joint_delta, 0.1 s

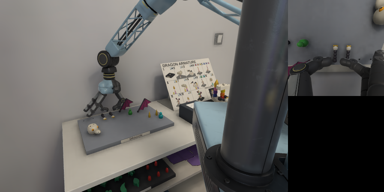R joints -33 56 30 85 -29 46 -56, 514 623 52, -4 6 -100, -61 79 7, 21, tips 0 -23 158, 30 119 162, 0 21 160, -30 124 157. Torso joints 516. Camera -233 291 409, 93 17 -34, 17 -98 -4

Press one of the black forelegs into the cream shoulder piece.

R497508496500497491503499t500500500i500506494m500500500r500501499
